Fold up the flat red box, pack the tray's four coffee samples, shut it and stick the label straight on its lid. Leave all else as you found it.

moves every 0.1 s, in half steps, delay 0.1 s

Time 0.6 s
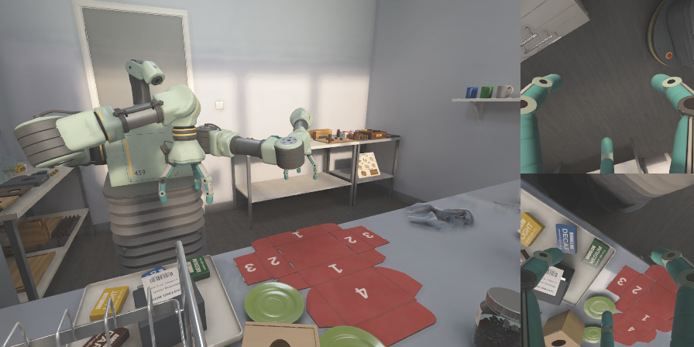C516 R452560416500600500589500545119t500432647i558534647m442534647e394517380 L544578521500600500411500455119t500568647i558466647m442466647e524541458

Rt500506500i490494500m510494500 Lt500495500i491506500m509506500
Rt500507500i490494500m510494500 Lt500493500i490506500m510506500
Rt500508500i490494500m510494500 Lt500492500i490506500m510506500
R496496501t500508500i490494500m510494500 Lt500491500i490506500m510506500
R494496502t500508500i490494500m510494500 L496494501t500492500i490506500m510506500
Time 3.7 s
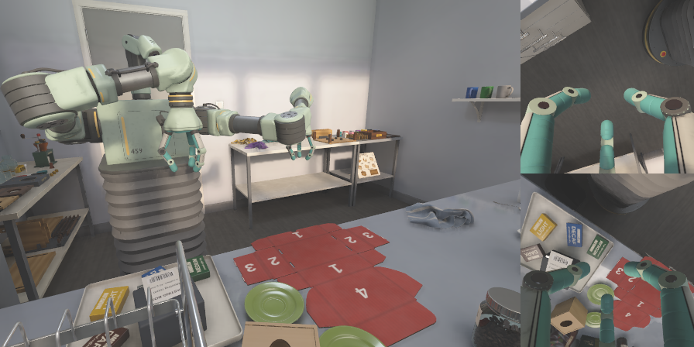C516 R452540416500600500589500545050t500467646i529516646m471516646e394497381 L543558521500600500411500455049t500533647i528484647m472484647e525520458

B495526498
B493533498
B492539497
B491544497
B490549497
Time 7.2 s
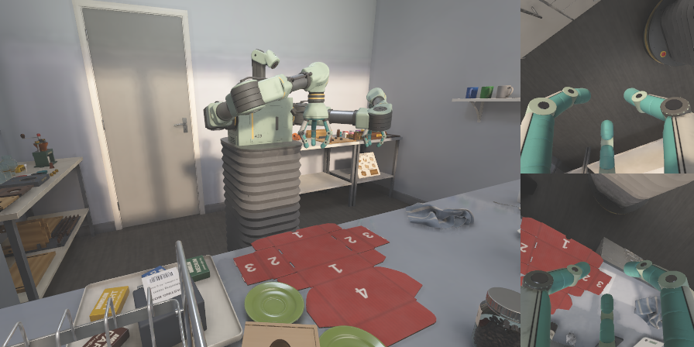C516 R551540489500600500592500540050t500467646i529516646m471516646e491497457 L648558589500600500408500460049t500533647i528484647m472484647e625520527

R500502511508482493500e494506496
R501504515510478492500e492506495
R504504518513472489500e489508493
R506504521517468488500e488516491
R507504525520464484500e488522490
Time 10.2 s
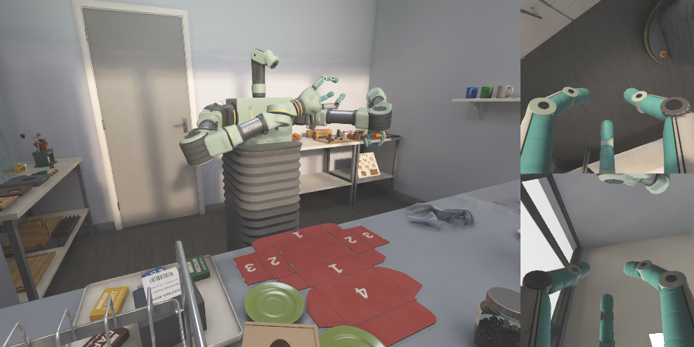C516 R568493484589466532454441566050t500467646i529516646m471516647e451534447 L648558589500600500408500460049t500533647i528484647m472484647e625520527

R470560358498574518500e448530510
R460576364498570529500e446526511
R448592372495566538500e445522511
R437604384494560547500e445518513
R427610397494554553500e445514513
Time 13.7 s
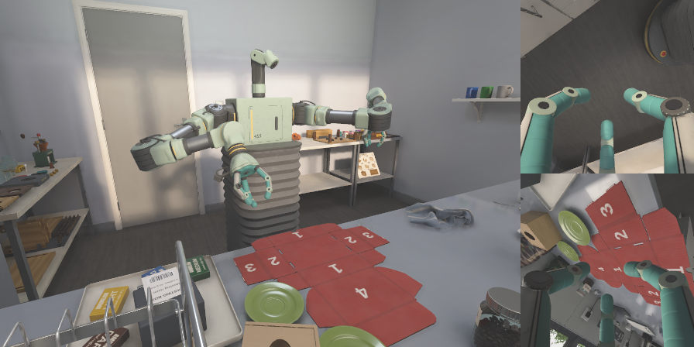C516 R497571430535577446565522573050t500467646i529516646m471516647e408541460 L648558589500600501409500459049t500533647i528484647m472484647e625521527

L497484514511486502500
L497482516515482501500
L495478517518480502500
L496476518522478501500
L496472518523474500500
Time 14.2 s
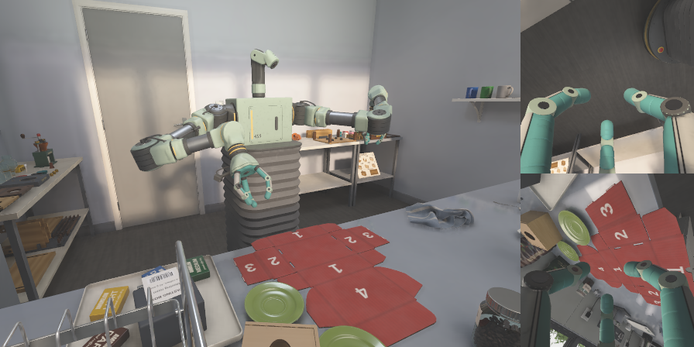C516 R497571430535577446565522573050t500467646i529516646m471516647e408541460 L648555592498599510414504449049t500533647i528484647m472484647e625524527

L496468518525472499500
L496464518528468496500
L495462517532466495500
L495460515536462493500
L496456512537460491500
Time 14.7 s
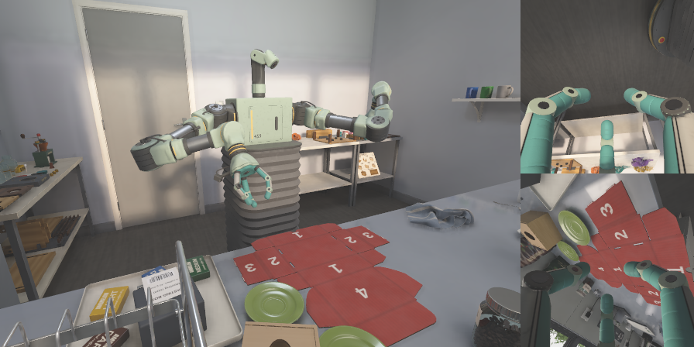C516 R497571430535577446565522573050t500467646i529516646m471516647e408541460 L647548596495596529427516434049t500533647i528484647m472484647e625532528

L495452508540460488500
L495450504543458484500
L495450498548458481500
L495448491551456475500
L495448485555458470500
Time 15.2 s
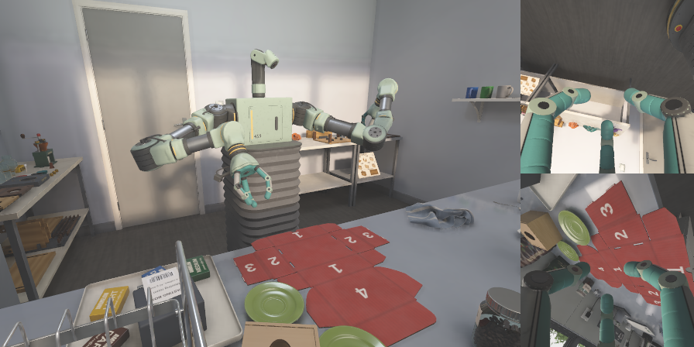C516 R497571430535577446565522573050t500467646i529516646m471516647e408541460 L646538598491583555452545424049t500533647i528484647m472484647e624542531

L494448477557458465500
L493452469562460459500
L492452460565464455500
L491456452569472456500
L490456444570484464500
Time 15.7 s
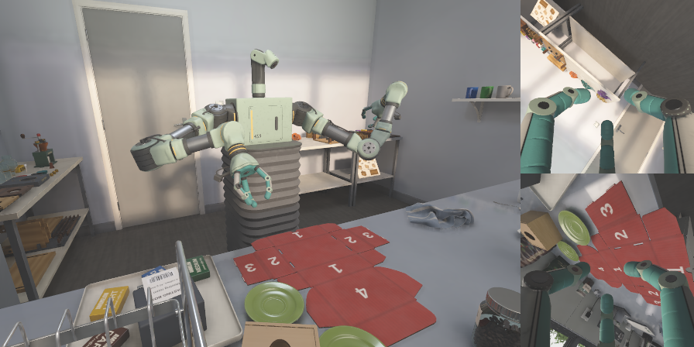C516 R497571430535577446565522573050t500467646i529516646m471516647e408541460 L645527593489555583492582444049t500533647i528484647m472484647e622556538

L488458436571494479500
L483458430571502498500e486556550
L480460420571506521500e487550553
L477464413572504542500e489546557
L476472404573500556500e491540557
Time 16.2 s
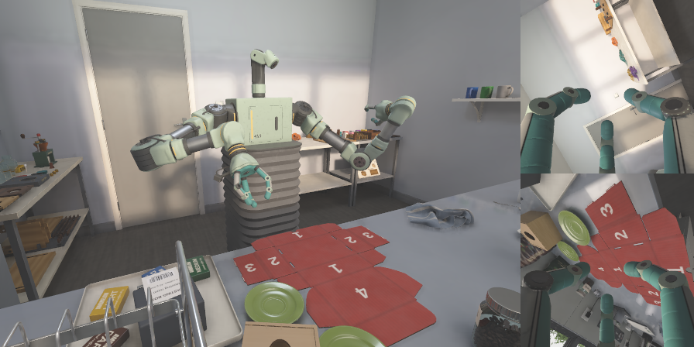C516 R497571430535577446565522573050t500467646i529516646m471516647e408541460 L643516579490507599506600494049t500533647i528484647m472484647e619569548

L481482400576492564500e494536566
L491494399577484572500e501526574
L507506406578476576500e508514582
L521518416576466577500e516504586
L526526425577456572500e521494588
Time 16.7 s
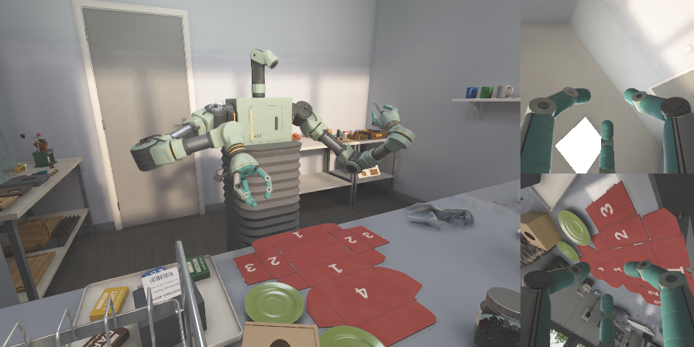C516 R497571430535577446565522573050t500467646i529516646m471516647e408541460 L640511557497448585459579546049t500533647i528484647m472484647e618576563

L515530424578442563500e522486584
L477526413579426544500e518480574
L412520396576414511500e513484553
L346516385563412475500e506490530
L297520386544418446500e501500508
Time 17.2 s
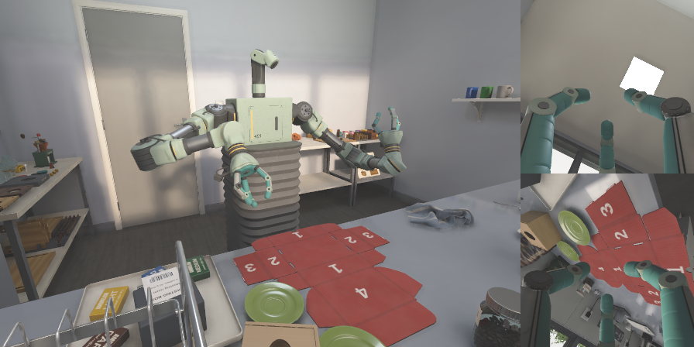C516 R497571430535577446565522573050t500467646i529516646m471516647e408541460 L639516537497409541414523545049t500533647i528484647m472484647e622574581

L275532394527424429500e498504494
L270552404511426419500e495506487
L277572412497426414500
L294592419483426411500
L315606424471426408500
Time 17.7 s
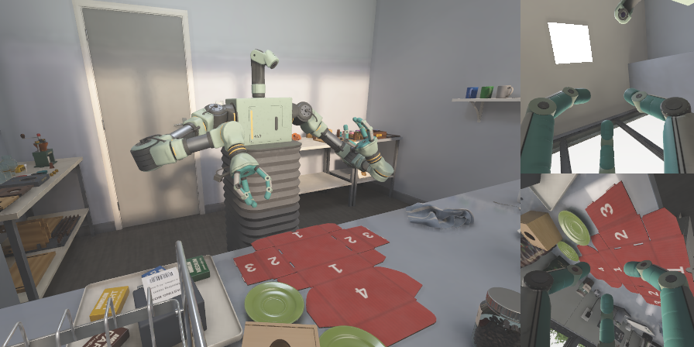C516 R497571430535577446565522573050t500467646i529516646m471516647e408541460 L592526513441419504419559500049t500533647i528484647m472484647e622575582

L338614427459428409500
L361616427448430408500e498504484
L386610424435432409500e498502484
L411600424427434409500e498502484
L434580422418436413500e496502484
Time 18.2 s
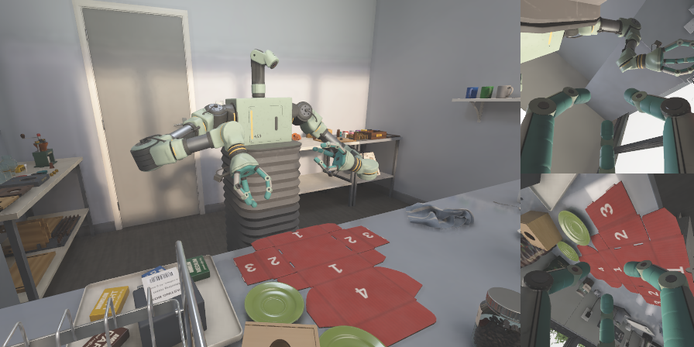C516 R497571430535577446565522573050t500467646i529516646m471516647e408541460 L556552497408468479483584448049t500533647i528484647m472484647e620577579

L455552423411440419500e496504484
L479512423410442433500e500500483
L503466427419444453500e505494483
L531428433438448482500e512486485
L552412443464456507500e517480488
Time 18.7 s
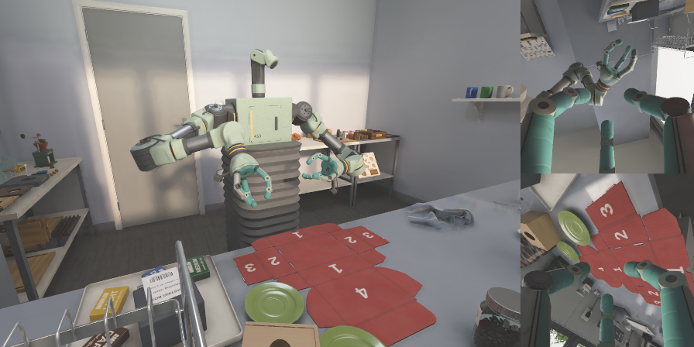C516 R497571430535577446565522573050t500467646i529516646m471516647e408541460 L547563479415494447549529418049t500533647i528484647m472484647e619577576

L565416451485464524500e517478489
L573428455498468530500e516478492
L577440455503470533500e515480495
L580454456507470531500e514480493
L580466456512470528500e515480495
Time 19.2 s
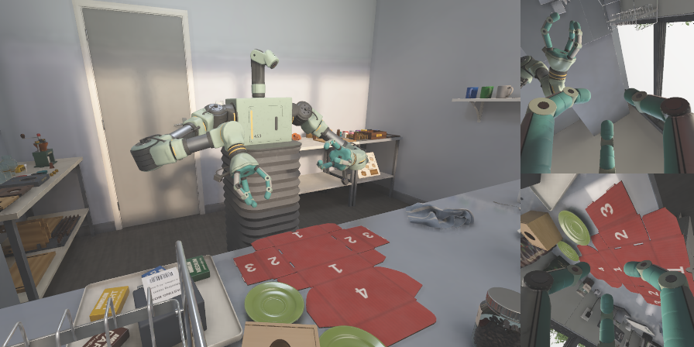C516 R497571430535577446565522573050t500467646i529516646m471516647e408541460 L561546467435476427568525431049t500533647i528484647m472484647e623572574

L579476459515470524500e515480495
L578484462519472523500
L574494465523472522500
L571504468526474520500
L566512472528476518500e512480498
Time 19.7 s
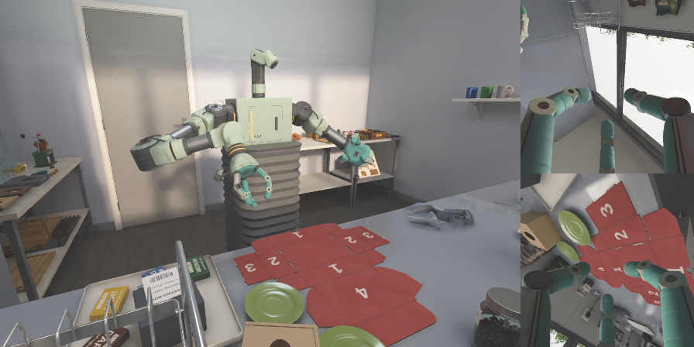C516 R497571430535577446565522573050t500467646i529516646m471516647e408541460 L579542457457476413574545451049t500533647i528484647m472484647e627568574

L562520478529480515500e511482496
L555528482532482512500e510482499
L548532487534486511500e512480498
L540534492536488511500e511478496
L533538497536492511500e511480496
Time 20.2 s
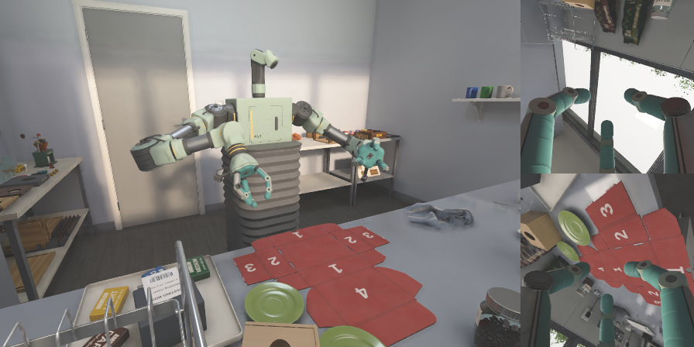C516 R497571430535577446565522573050t500467646i529516646m471516647e408541460 L593547451473493404575562475049t500533647i528484647m472484647e630563574

L526538501536494511500e512480498
L520540508535498509500e512478498
L513538512534500507500e512478498
L506536517534504507500e510480499
L499534522534506507500e509480497
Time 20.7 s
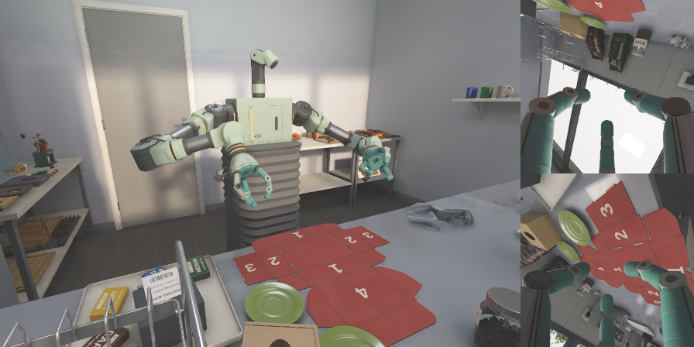C516 R497571430535577446565522573050t500467646i529516646m471516647e408541460 L599557451476517404571570495049t500533647i528484647m472484647e632559574

L492532524536510504500e509480495
L481532530534514500500e510478492
L468532535536520493500e510478486
L459534538534522483500e508480482
L456532537531524474500e506482475
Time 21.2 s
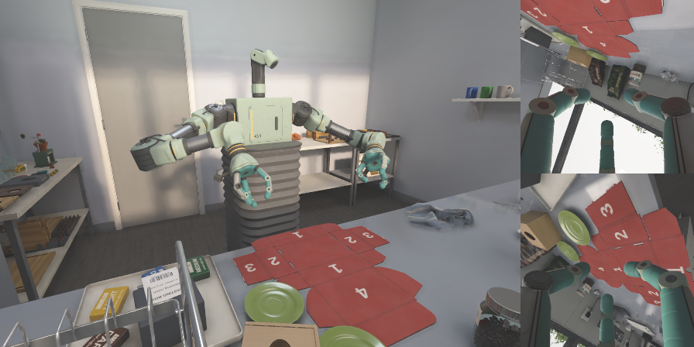C516 R497571430535577446565522573050t500467646i529516646m471516647e408541460 L597565456469540414570571508049t500533647i528484647m472484647e634554574

L460530536526522467500e504484469
L465526532523520462500e503486467
L474522528519518459500e502484465
L482516526515516459500e500486466
L489512523513514459500e499488467
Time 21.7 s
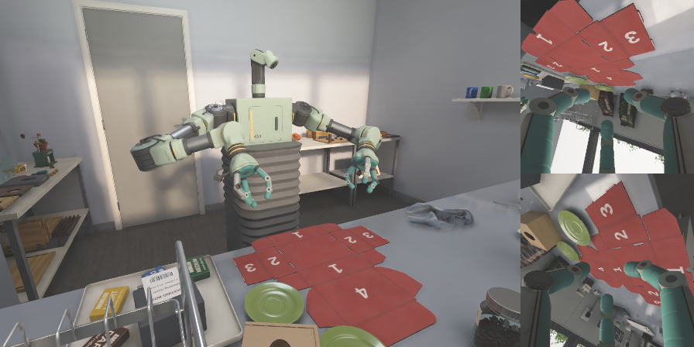C516 R497571430535577446565522573050t500467646i529516646m471516647e408541460 L589573464469563429586551508049t500533647i528484647m472484647e635551568

L495508521509512461500
L500502517507510461500
L504500516506510464500
L505496515506508464500
L508494512505506466500
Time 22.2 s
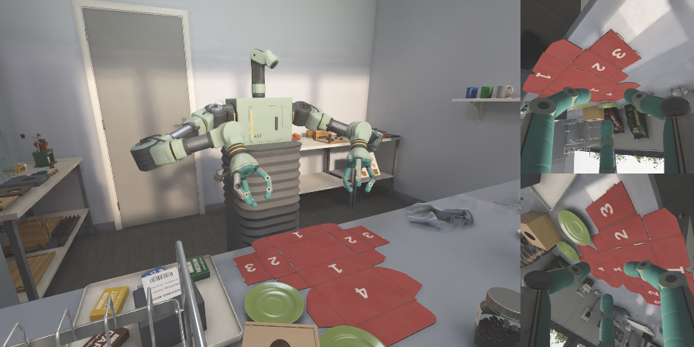C516 R497571430535577446565522573050t500467646i529516646m471516647e408541460 L588575468484575436597523502049t500533647i528484647m472484647e635548563

L510490511503506467500
L510490509502504471500
L510488509501504472500
L509488507501504474500
L509486507500504477500
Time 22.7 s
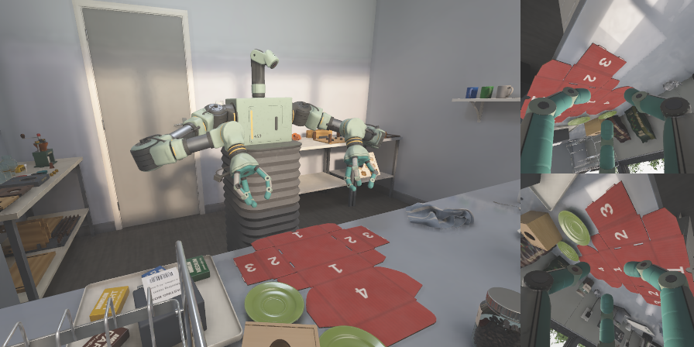C516 R497571430535577446565522573050t500467646i529516646m471516647e408541460 L591574470500579438600499498049t500533647i528484647m472484647e636545559

L508486505500504481500
L508486505500502483500
L506488504499502485500
L505488502499500485500
L503490503499500490500
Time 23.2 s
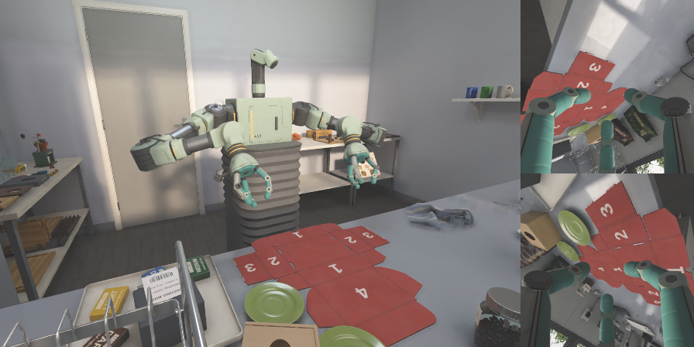C516 R497571430535577446565522573050t500467646i529516646m471516647e408541460 L594572471510578438599484496049t500533647i528484647m472484647e636542556

L503490503499500492500
hold
hold
L501498502499500498500
hold
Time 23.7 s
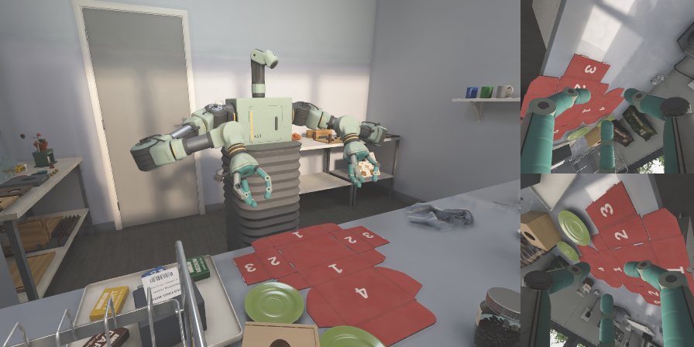C516 R497571430535577446565522573050t500467646i529516646m471516647e408541460 L594571471514577438598479496049t500533647i528484647m472484647e636542555

hold
hold
R505508483 L500508481
R510520462 L502520457
R519538434 L503538425
R525550415 L505550402
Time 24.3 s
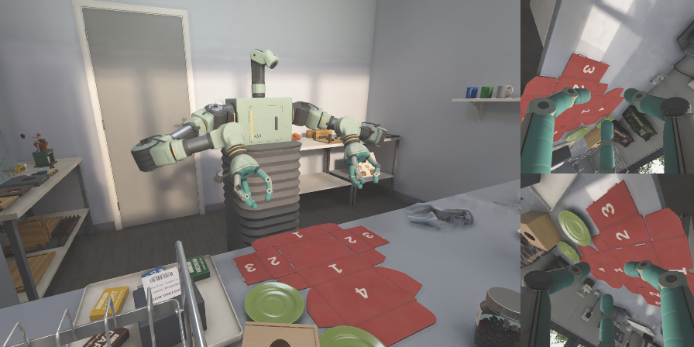C516 R498572428535577446565522573050t500467646i529516646m471516647e408542460 L595572469515577437597478496049t500533647i528484647m472484647e635543553

R528558405 L505558390500502500500
R527560403 L506560387
R527558403 L506558387
R529556403 L506558387
R528556401 L506558387
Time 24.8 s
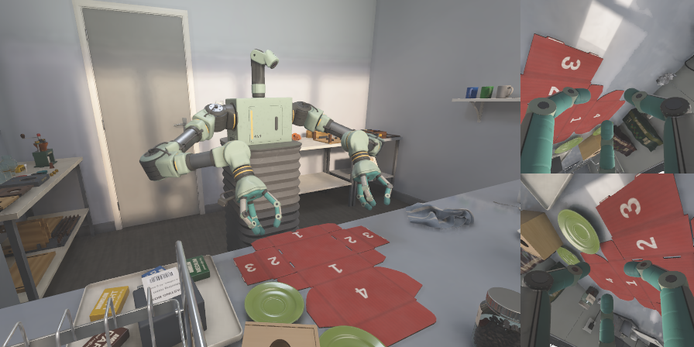C516 R503585407535577447565522573050t500467646i529516646m471516647e416549459 L596585446514577438597478495049t500533647i528484647m472484647e626551540

R527556403 L507556389
R523548417 L506548404
R519536436 L505536424
R512518462 L503520456
hold
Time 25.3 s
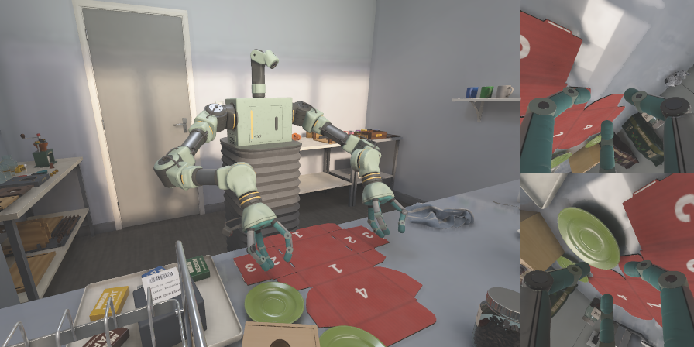C516 R508597388535577447564522573050t500467646i529516646m471516647e428553457 L597597423514577438597478495049t500533647i528484647m472484647e614556526

hold
hold
hold
hold
hold
R501498502 L501498502
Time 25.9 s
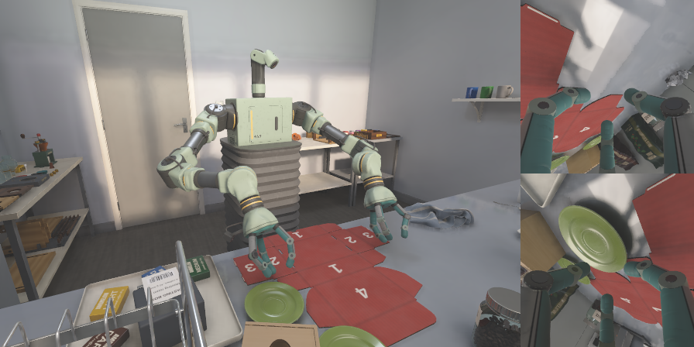C516 R509598385535577446565522573050t500467646i529516646m471516647e429554456 L597598420514577437597478495049t500533647i528484647m472484647e612556524

R503496503
hold
hold
hold
R501506502 L501508502
R501516502 L500520500
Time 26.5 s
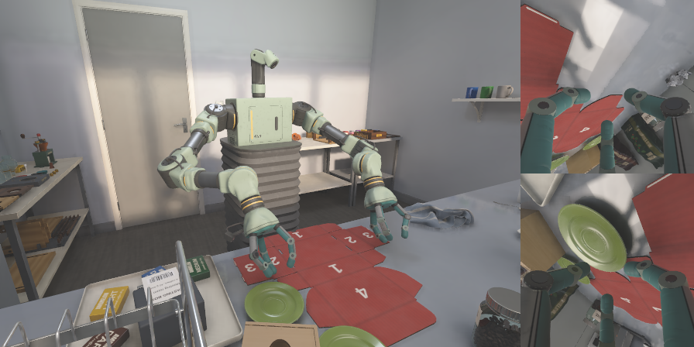C516 R509598385535577446565522573050t500467646i529516646m471516647e430554456 L597598420514577437597478495049t500533647i528484647m472484647e612556524

R501528502 L500534500
R501532502 L496536499
R501530502 L494530502
R499524504 L489520504
R503514508 L484510508
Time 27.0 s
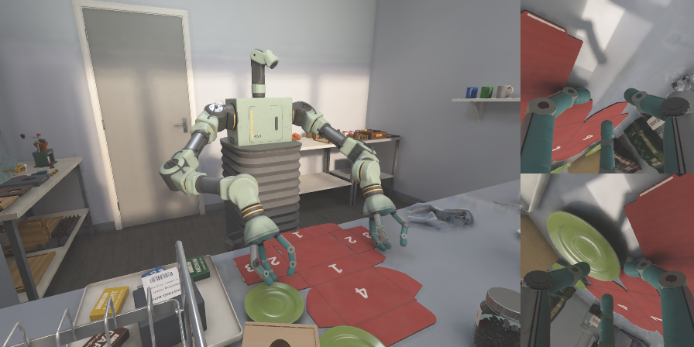C516 R509604385535577446565522573050t500467646i529516646m471516647e431556457 L597605420514577437597478495049t500533647i528484647m472484647e610559524

R505506513 L478504514
R509502524506496504500 L482502526507504502500
R514502540513492508500 L493502541516508503500i503497501
R520502555520488514500i502503501 L505504556525512506500i505497501
R522504567524484519500i503504501 L510504564530516506500i506497501
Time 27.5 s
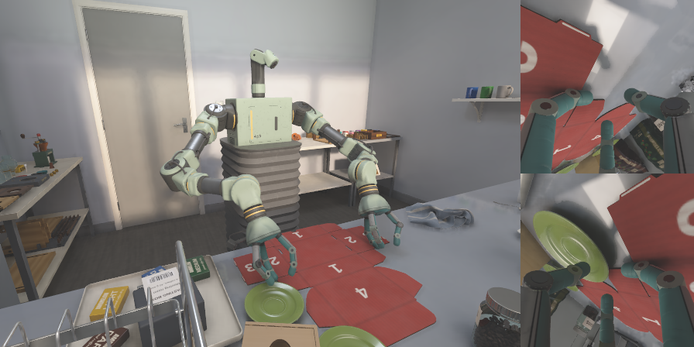C516 R511606389534580451562520576047t500467646i526513646m471516647e431557458 L594606424512580441597479491047t500533647i525485646m472484647e611559525

R522504568525484521500i504505501 L511506566532516506500i507497501
R519502563524484519500i505505502 L511504560529514504500i508497502
R516502551518488515500i506505502 L507504549524512502500i508497502
R512502540515492512500i507506502 L505504538520510501500i509497502
R509502531512494509500i507506502 L505504532515508501500i509497502
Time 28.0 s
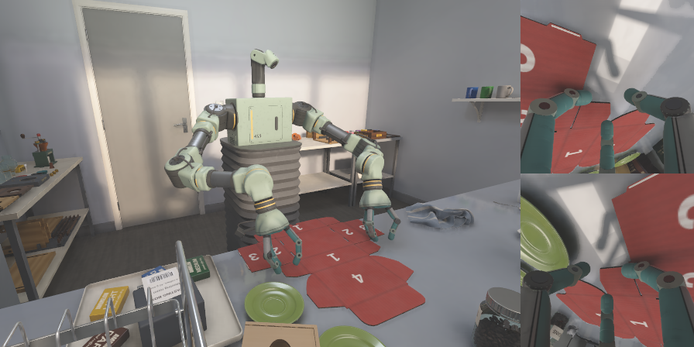C516 R515607403527591468551515585048t500467646i525514646m471516647e436553455 L596607437504590458596486478048t500533647i525484646m472484647e616555528

R506502528509494507500i508506502 L506502528513506502500i510497502
R506504523508494505500i509506502e519506500 L504504524511504500500
R505504519506496506500 L503504520508504499500i510498502
Ri509506503
Ri509507503
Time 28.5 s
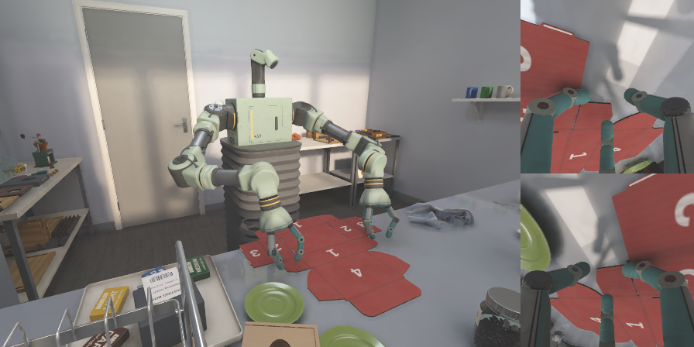C516 R517607408524594475547512588048t500467646i526515645m471516647e439553454 L596607441502594465596488473049t500533647i527483646m472484647e618553529

Ri510507503 L502502506i510498502
hold
Ri510508503
R499502503i511508503
R499498503 L501498504i510498502
R499492503 L501492504
R497490497497500497500i511508502 L501490502i510498502
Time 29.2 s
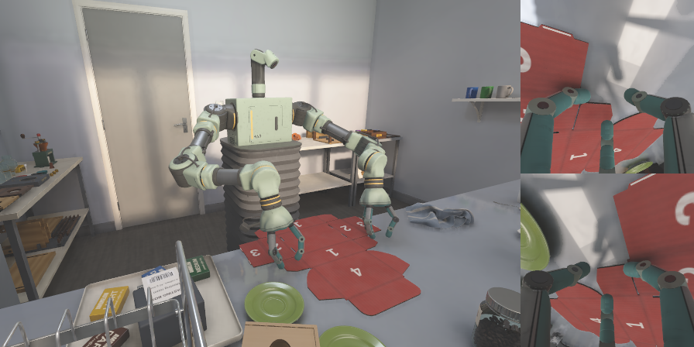C516 R517607408523594475547512588050t500467646i528516647m471516647e440552454 L597607442502594466595488472050t500533647i529483646m472484647e618552529

R493490488494500496500 L501490497496500499500
R489494474494500494500i506504501 L502492489491500499500
R487496469491502493500i504501500 L505494483487500500500i503499501
R488502472i501498500 L503500484489500500500i499500501
R494508483494502496500i499496500 L501506491i497501500
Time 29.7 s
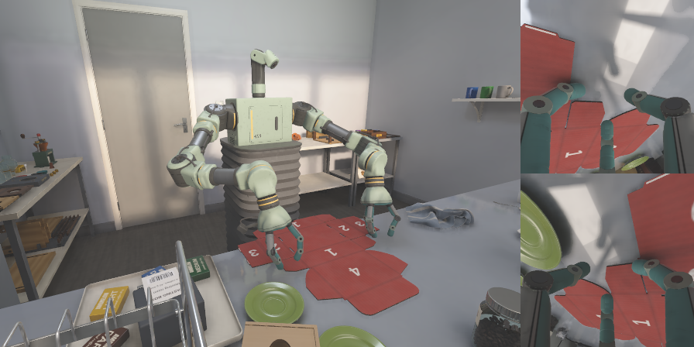C516 R516605404526592472547513587057t500467646i535524648m471516647e438552454 L597606440502592462595487473055t500533647i537482648m472484647e618552529

R496512495497500497500i498495500 L497510499i496501500
R498514505i498494500 L496512501i496501499
R495514510i498493500 L491512505498500501500i496500500
R494512513i498493500 L490508508i497499500
R490510514 L490506512
